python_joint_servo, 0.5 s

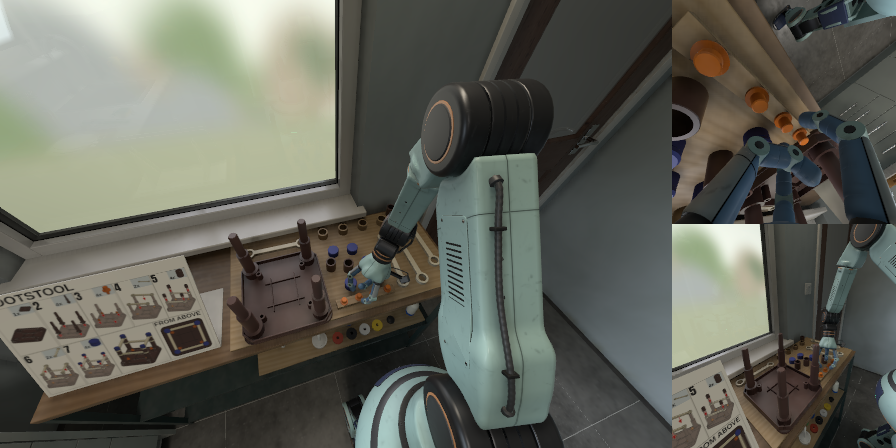R joints 12 33 128 37 35 -159, 325 15 59, -16 37 -92, -35 85 40, 39, tips 0 27 100, 24 14 146, -25 14 146. Torso joints 313. Base. Camera 44 187 743, 63 -19 -75, -29 -96 0
arm.servo_j([0.202, 0.575, 2.228, 0.652, 0.602, -2.769])
arm.gripper.move(0.039)
arm.move_thumb(0.000, 0.027, 0.100)
arm.move_index(0.024, 0.014, 0.146)
arm.move_middle(-0.025, 0.014, 0.146)
torso.move(0.313)
base.move(0.000, 0.000, 0.000)

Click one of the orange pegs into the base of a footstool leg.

arm.servo_j([0.203, 0.616, 2.220, 0.682, 0.580, -2.798])
arm.move_thumb(0.000, 0.027, 0.099)
